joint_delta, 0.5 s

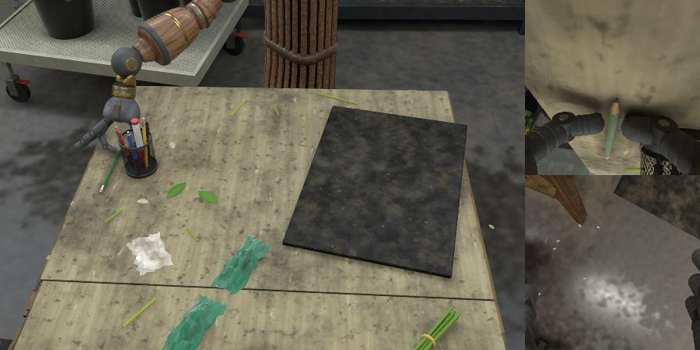R joints 43 10 76 28 -108 22, 691 -249 1080, 19 31 -93, 95 -31 9, 126, tips 0 -75 145, 23 74 147, 0 74 147, -23 74 147. L joints 50 0 29 -19 -53 -39, 794 300 885, 44 26 -86, -66 74 -11, 12, tips 0 16 129, 23 -100 131, 0 -14 131, -23 -102 130. Torso joints 881. Camera 1280 1518 1927, -46 -58 -67, -77 64 -4

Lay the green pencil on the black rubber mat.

R501499499499500499500 L500500501500500500488t500493500i500498498m500509500r500499499
